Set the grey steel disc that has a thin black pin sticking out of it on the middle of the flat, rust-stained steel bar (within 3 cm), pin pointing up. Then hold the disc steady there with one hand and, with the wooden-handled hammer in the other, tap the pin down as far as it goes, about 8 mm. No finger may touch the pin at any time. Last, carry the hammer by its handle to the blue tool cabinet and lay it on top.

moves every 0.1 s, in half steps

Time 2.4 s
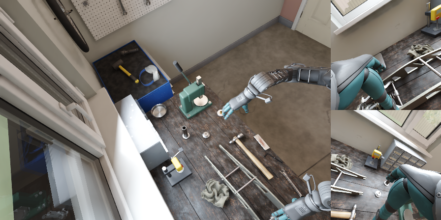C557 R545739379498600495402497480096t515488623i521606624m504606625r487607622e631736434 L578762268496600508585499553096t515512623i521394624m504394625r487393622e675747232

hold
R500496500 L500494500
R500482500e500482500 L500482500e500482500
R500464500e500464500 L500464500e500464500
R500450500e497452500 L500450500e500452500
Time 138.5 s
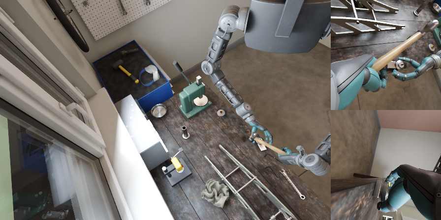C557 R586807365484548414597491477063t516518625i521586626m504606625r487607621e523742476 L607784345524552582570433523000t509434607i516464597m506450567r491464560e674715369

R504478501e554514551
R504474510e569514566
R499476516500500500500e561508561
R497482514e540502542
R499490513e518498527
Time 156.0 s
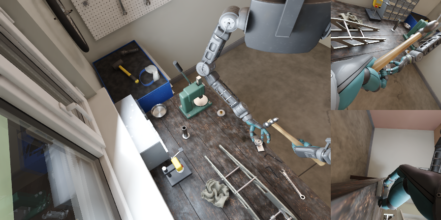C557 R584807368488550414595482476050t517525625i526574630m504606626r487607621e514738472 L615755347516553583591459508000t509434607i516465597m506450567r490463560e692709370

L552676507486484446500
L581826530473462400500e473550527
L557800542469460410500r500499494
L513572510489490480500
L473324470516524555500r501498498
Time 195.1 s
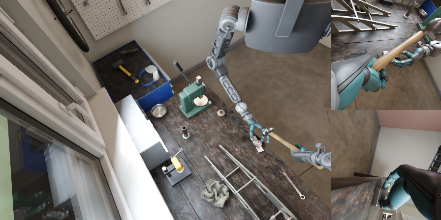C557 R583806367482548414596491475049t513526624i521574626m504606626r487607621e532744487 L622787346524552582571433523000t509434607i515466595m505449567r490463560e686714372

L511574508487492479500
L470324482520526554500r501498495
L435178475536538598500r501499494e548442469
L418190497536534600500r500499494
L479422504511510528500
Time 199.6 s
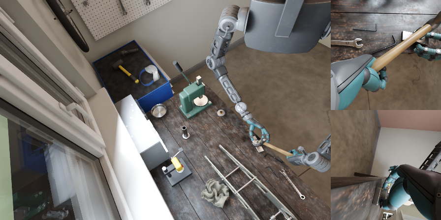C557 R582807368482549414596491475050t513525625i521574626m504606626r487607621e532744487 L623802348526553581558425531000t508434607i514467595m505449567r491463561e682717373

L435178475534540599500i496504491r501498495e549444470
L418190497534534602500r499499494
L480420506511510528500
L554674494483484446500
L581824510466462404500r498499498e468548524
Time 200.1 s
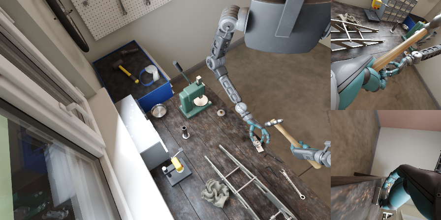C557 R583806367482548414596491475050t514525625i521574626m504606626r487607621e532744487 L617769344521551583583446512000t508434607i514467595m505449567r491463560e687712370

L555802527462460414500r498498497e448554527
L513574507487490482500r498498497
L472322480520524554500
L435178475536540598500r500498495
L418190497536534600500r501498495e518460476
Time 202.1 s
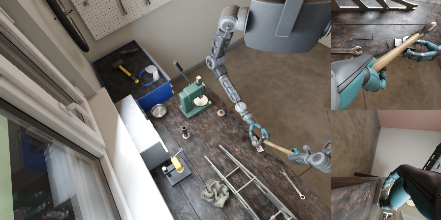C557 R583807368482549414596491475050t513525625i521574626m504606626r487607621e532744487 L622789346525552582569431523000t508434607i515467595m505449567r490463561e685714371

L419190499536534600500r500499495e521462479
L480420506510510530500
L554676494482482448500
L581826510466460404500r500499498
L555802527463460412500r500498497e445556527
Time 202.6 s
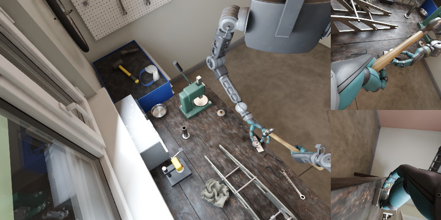C557 R583807367482548414596491475050t513525625i521574626m504606626r487607621e532744487 L622787345524552582570433522000t508434607i514467595m505449567r490463560e685714371

L511572508489492480500
L477346477517524545500r500498496
L455322463517524551500r499499495
L433426482507508524500r499499494
L408516502501496499500
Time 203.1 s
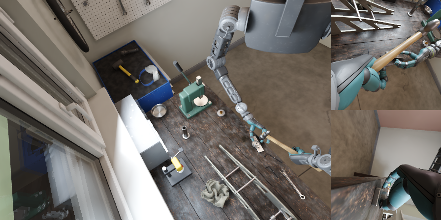C557 R583806367482548414596491475050t514525625i521574626m504606626r487607621e532744487 L616780343524552582575436519000t508434607i514467595m505449567r490463560e682713369

L395530497497492492500r500499498
L425520493497494494500r501497498
L472506497
L501500499r501498496
Lr501498495
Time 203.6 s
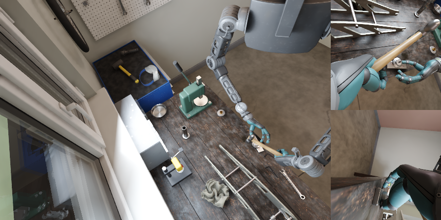C557 R583806368482548414596491475050t514525625i521574626m504606626r487607621e532744487 L602785343524552582570432523000t508434607i514467595m505449567r491463561e668715368

L510494499r500499494
R500502500 L568474500504506513500e568490500
L613434500510514527500
L561328507523522559500
L473264513530524581500
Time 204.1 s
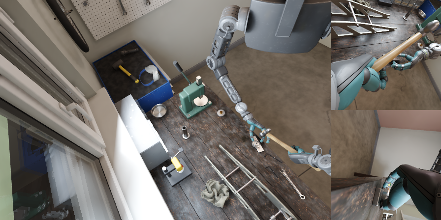C557 R583807368482548414596491475051t513524625i521574626m504606626r487607621e532744487 L616770344522550584582444512000t508434607i514467595m505449567r491463560e685711369

L480426500509508528500
L552674493482482448500e490518507
L582820511467462405500r499499498e470544521
L558806527462460411500r499497498
L514594511486488475500
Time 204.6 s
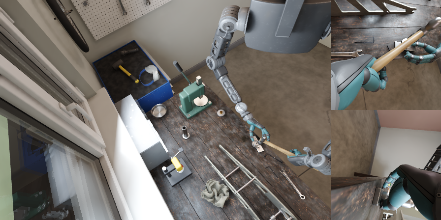C557 R583807367482548414596491475049t513526625i521574626m504606626r487607621e532744487 L622801346527553580558424531000t508434607i514467594m505449567r490463561e679717372

L477350483517522545500r499498497
L443196472533538592500r499499495e554442469
L415170495537536607500r500499494e525454472
L465368504518514547500
L541630493487488462500
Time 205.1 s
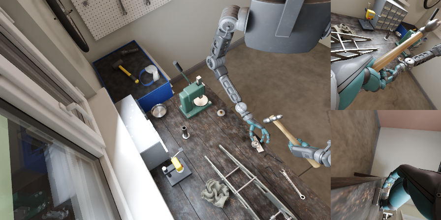C557 R583806367482548414596491475049t514526625i521574626m504606626r487607621e532743487 L610753344517550585592461505000t508434607i514467594m505449567r490463560e686709367

L579804505469464410500r501499498
L564826527460458404500r501498497e445558530
L523644517479482459500
L486392486510516533500r501498496
L450216470531536585500r500498495
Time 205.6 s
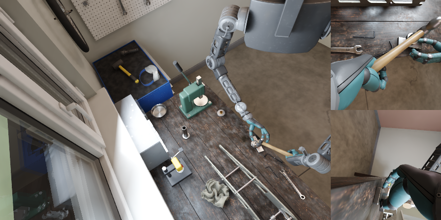C557 R582807368482548414596491475049t513526624i521574626m504606626r487607621e532744487 L621795346526553581564428526000t508434607i515467595m505449567r491463560e681716371

L417158490540538610500r500499495e531452472
L451320507523520562500
L530582496493494476500
L578780501472468415500r499499498
L567832524460456404500r498498497
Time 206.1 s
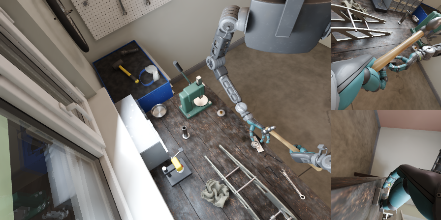C557 R583807367482548414596491475050t513525625i521574626m504606626r487607621e532744487 L618780344523551583576437518000t508434607i514467594m505449567r491464560e684713369

L531688520473474448500e466536517
L492442494504510518500
L458244469528534576500r500498495
L421162486538538606500r501498495e537450472
L439272504528526576500
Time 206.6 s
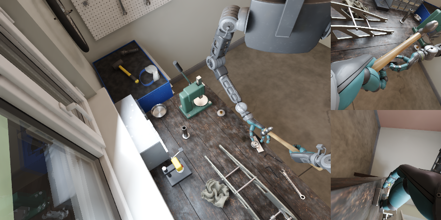C557 R583807367482548414596491475050t514525625i521574626m504606626r487607621e532744487 L614764344519550584586450510000t508434607i515467595m505449567r489463560e685711368

L513528499499500493500
L569748498476474425500r500499498
L574832520462458403500r500499497
L540732523467468434500r501498496e458544523
L500492500499502504500r501498495e507492496
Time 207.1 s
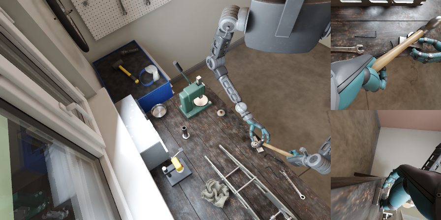C557 R583807368482548414596491475049t513526625i521574626m504606626r487607621e532744487 L622804347527554580556424532000t508434607i514468594m505449567r490463561e679718372

L463276475524530566500r501499494e548450472
L428172482537538602500r500499494
L426232503533530589500
L496474501506504511500
L562712494477478435500r499498498e486524511
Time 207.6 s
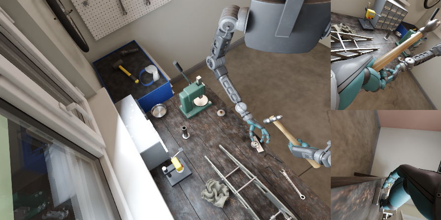C557 R583806367482548414596491475049t514526624i521574626m504606626r487607621e532744487 L611757344518550585590457506000t508434607i514467594m505449567r491464560e685710368

L579826514464460402500r499497498e465548524
L550772527464464422500r498497499
L506544506491496489500r499497498
L470312479521526555500r499498496
L433180476536538598500r501499494e549444470
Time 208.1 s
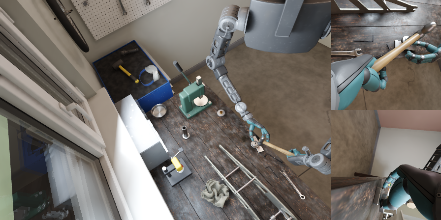C557 R583807368482548414596491475049t513526625i521574626m504606626r487607621e532744487 L620788345525552582569431522000t508434607i515467595m505449567r489462561e682714370

L419196499536532600500e523460477
L479422504510510530500r502500496
L552674493482484448500r502500495
L579818511467462405500r502500494
L557804528462458411500r501499493e446556528
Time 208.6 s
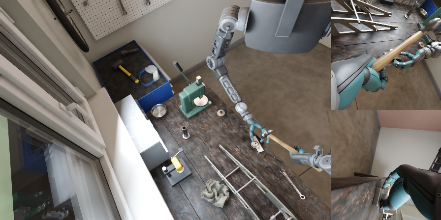C557 R583807367482548414596491475050t513525625i521574626m504606626r487607621e532744487 L620787344524552582571433522000t508434607i514468594m505449567r491464560e682714370

L514594511484488473500r500499494
L479358479514522542500r498499494
L457310466520528554500r498497499
L438408480510512530500r497496501
L412508500501498501500r498496501
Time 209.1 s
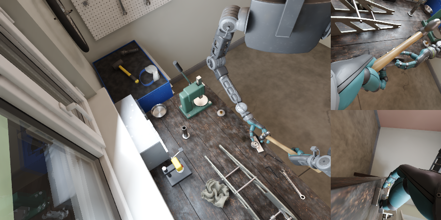C557 R583806367482548414596491475050t514525625i521574626m504606626r487607621e532744487 L615780342524552582575436518000t508434607i514467594m505449567r490463561e680713368

L394532499497492492500r499496499
L418520495497492494500r501497497
L463508497r502499494
hold
hold
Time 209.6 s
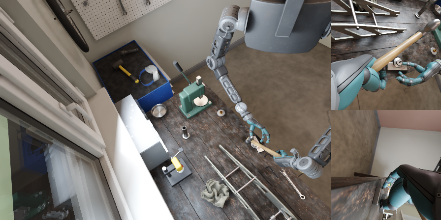C557 R583807367482548414596491475050t513525625i521574626m504606626r487607621e532744487 L600785342524552582570432523000t508434607i514467594m505449567r490462561e665714367

R499494504 Lr500500496
R501490507 Lr500500495
R500490506 Lr500499494
Rt502503500 Lr500499493
Rt501503500
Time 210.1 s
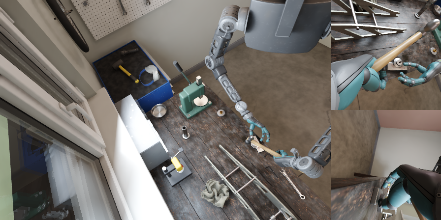C557 R583805369482549414596491475049t517526625i521574626m504606626r487607621e530743487 L600785342524552582570433523000t508434607i514467594m505449567r490463560e666714367

Lm500500496
R500500500t499488500i500509500
Rt499488500i499511500
Ri499511500
hold
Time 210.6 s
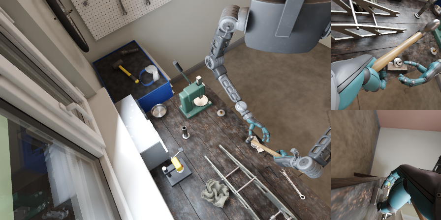C557 R583805369482549414596490475064t516516625i521585626m504606626r487607621e530743487 L600785342524552582570433523000t508434607i514467594m505449567r490463560e666714367

hold
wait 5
R487486496
R475474489
R469476466
R480484449
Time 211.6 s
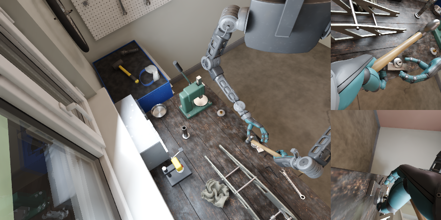C557 R579801366482549414596491475065t516516625i521586626m504606626r487607621e523741484 L600785342524552582570433523000t508434607i514467594m505449567r490463560e666714367

R490492459
hold
L499498501
hold
R501502499
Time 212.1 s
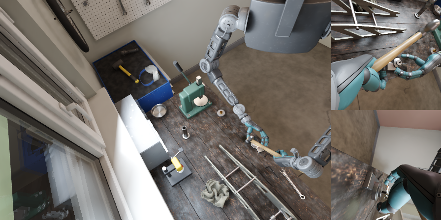C557 R578801361483549414596490475065t516516625i521586626m504606626r487607621e521741479 L600785342524552582570433523000t508434607i514467594m505449567r490463560e666714367

R501512499
R501524501
R501526501
R501522501
R500512500 L499498499
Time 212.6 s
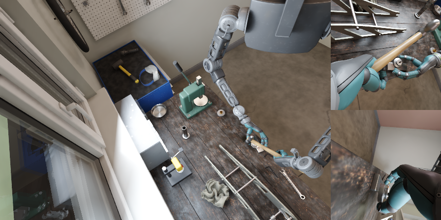C557 R578805361483549414596490475065t516516625i521586626m504606626r487607621e527743480 L600785342524552582570433523000t508434607i514467594m505449567r490463560e666714367

hold
hold
hold
Rt500501500i500494500
Rt501510500
hold
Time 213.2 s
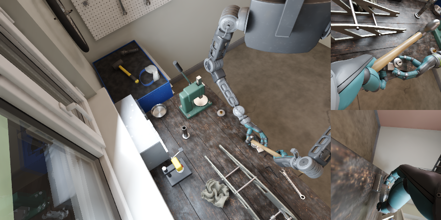C557 R578806361483549414596491475061t517518625i520582626m504606626r487607621e528743481 L600785342524552582570433523000t508434607i514467594m505449567r490463560e665714367

hold
Rt501508499i501498499
Rt501509498i501497499
Ri501496499
Ri501493499
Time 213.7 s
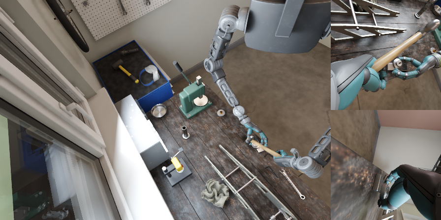C557 R578806361483549414596490475055t518525625i521584625m504606626r487607621e528743481 L600785342524552582570433523000t508434607i514467594m505449567r490463560e666714367

Ri500490499
Ri500488500
Ri499489500
hold
hold
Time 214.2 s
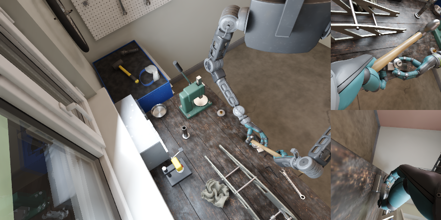C557 R578806361483549414596490475055t518524625i521582626m504606626r487607621e528743481 L600785342524552582570433523000t508434607i514467594m505449567r490463560e666714367

R504502504
R509502508
R513502513
R513502513
R510502507
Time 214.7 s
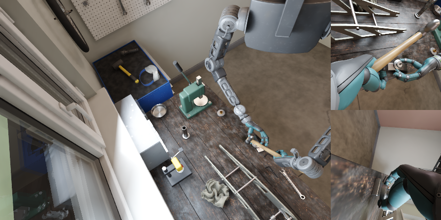C557 R580806363483549414596490475053t517524625i520579625m504606626r487607621e529743483 L600785342524553582570433523000t508434607i514467594m505449567r490463560e665714367

R506502503
Ri501504500
Ri501506500
Rt499494500i500509500
Rt499488501i499508500
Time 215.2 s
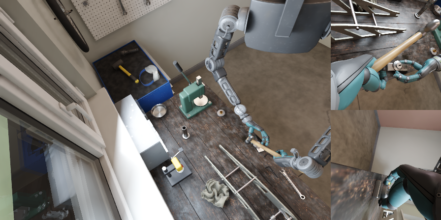C557 R581806364482549414596491475053t517527624i522584626m504606626r487607621e530743483 L600785342524552582570433523000t508434607i514467594m505449567r490463560e665714367

Ri499503500
Ri500498500
Rt500498500i500496500
hold
Ri500498500
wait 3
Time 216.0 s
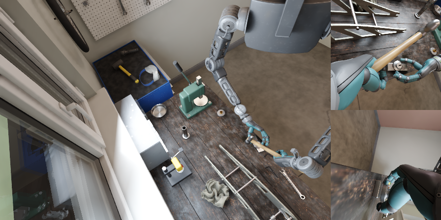C557 R581806364482549414596491475064t516516625i521584626m504606626r487607621e530743483 L600785342524552582570433523000t508434607i514467594m505449567r490463560e666714367

L571472508506506511500e575496501
L620430521514510525500e637486512
L564330535527512561500r500498498e630482517
L458272543533510583500r500497498e565488511
L472430509509504528500r501497498
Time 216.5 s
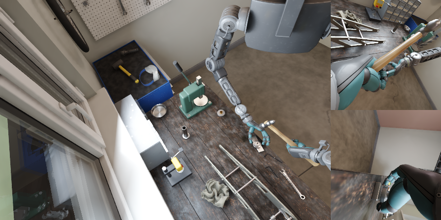C557 R581806364483549414596490475064t516516625i521584626m504606626r487607621e530743483 L608756349513547587590458509000t508434607i514467594m505449567r490463561e687711369

R497500500 L565668474481492445500
L609816481462474400500r501499495
L585798503456470411500r501499494
L520574503486494480500e493508504
L458324492524520552500e535462479
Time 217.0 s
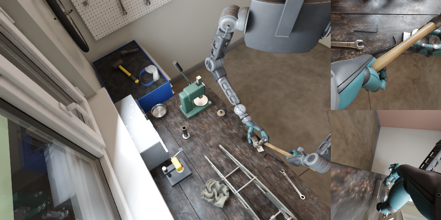C557 R580806364482549414596491475064t516516625i521584626m504606626r487607621e530743483 L623802347527553580558424530000t508434607i514468594m505448567r491463561e680717372

L407182500540526599500r498499497e552454479
L395200526537520605500r497498497e534478494
L476424513511506531500r497498497
L566668476481492445500r497498496
L606814479462474400500r499498495
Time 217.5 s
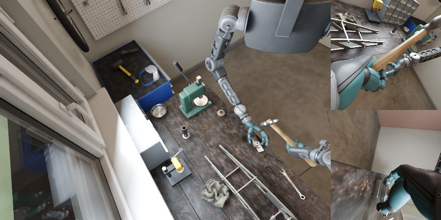C557 R581806363482549414596490475064t516516625i521584626m504606626r487607621e530743483 L614769346519549585583445513000t508434607i514468594m505449567r488463560e686712370

L585796503456470411500r501498495e449548520
L521574504486494480500e494510503
L453322490524520555500r502499498e534466480
L405182499540526602500r503498497e552458482
L395200526538518603500i495504491e534478494
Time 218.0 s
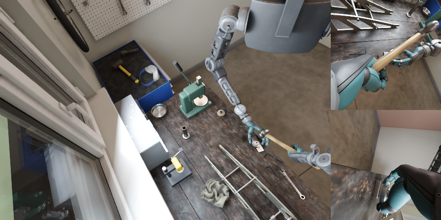C557 R581806363483548414596490475064t516516625i521584626m504606626r487607621e530743483 L614771346519549585581444514000t508434607i514467595m505449567r490464560e686712369

L476424513513506530500r502497497e508496500
L566668476481492445500e477510500
L606814479460474401500r499499495e460534511
L585796503455470410500
L520572503486494480500r497499496
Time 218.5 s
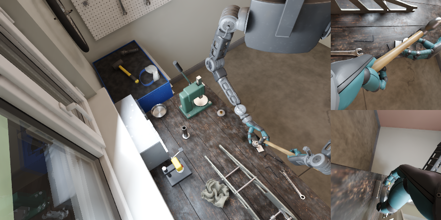C557 R581806364482549414596491475064t516516625i521584626m504606626r487607621e530744483 L623802346528553580557424531000t508434607i514468594m505449567r491463560e680717371

L459344487521518547500r497498496
L436320473523520551500r497498496
L428426485509508523500r498498496
Rt499499500 L409518497500496497500r500498495
L398532492494494492500r502498495
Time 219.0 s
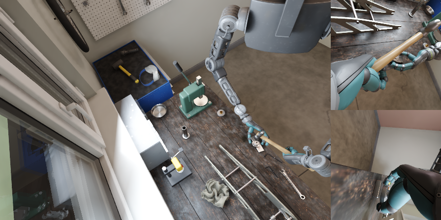C557 R581807364482549414596491475065t516515625i521584626m504606626r487607621e530743483 L609782344524550583572434519000t508434607i514468594m505449567r488463560e674714368

L426518489494496494500
L472506497497498500500
L501500499
hold
hold
